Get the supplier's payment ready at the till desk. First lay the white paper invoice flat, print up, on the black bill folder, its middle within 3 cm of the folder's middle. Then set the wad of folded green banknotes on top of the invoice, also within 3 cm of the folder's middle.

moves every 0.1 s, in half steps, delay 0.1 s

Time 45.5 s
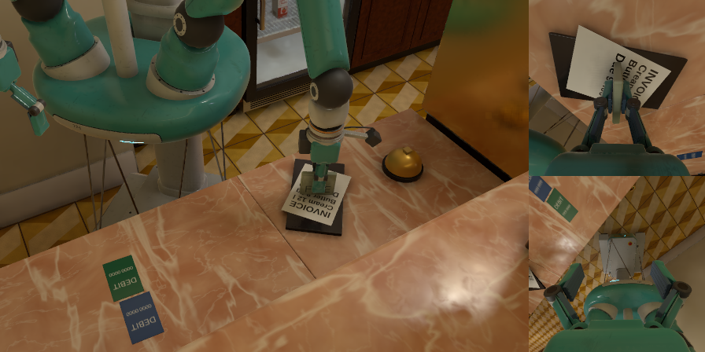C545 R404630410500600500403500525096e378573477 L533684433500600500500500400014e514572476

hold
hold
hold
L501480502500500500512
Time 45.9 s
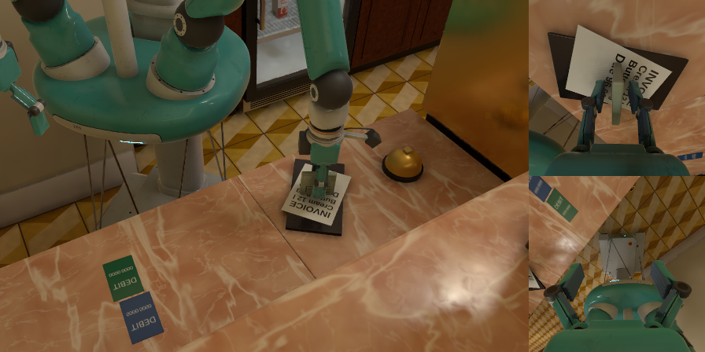C545 R404630410500600500403500525096e378573477 L533684433500600500500500400038e514572476

L501450502
L500420500499500498540
L500398500500500500540
L500398500500500500540
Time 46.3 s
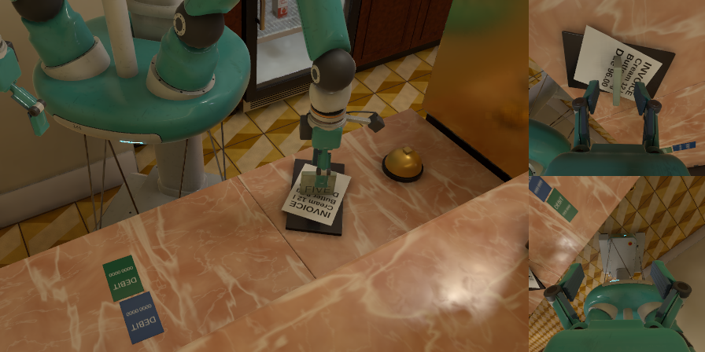C545 R404630410500600500403500525096e378573477 L533669433500600500500500400064e508565483

L501416502500500500532
L501444502
L500474500
hold
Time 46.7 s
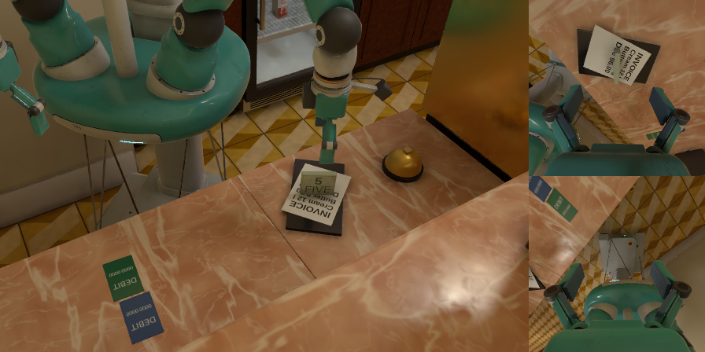C545 R404630410500600500403500525096e378573477 L533657433500600499500499400096e504562489

hold
hold
hold
hold
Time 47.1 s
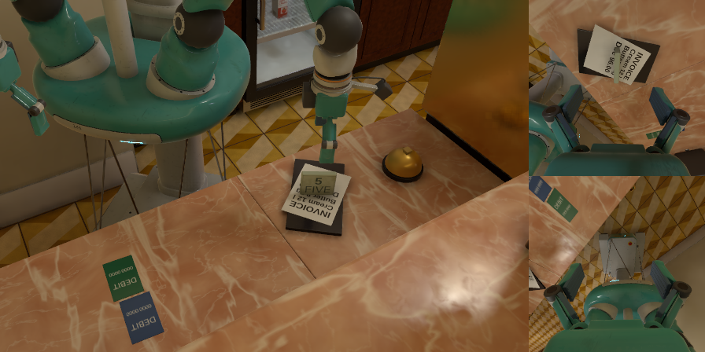C545 R404630410500600500403500525096e378573477 L533657433500600500500500400096e505562489

hold
hold
hold
hold
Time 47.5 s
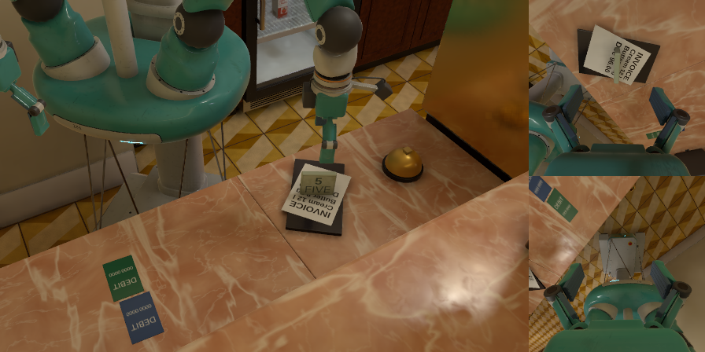C545 R404630410500600500403500525096e378573477 L533657433500600500500500400096e505562489

done
